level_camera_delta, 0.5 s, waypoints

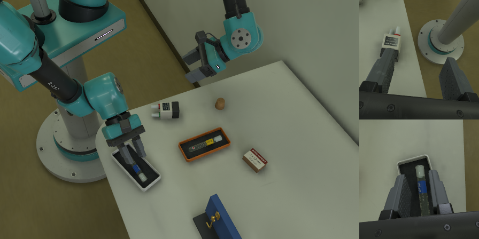R -74 765 412, 42 62 -67, -81 -7 -58, 28. L 74 694 677, -79 61 -8, -10 0 100, 64. Camera 1599, 5 82 57, 100 -6 0

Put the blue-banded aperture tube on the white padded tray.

R464427535500500500532 L500500500
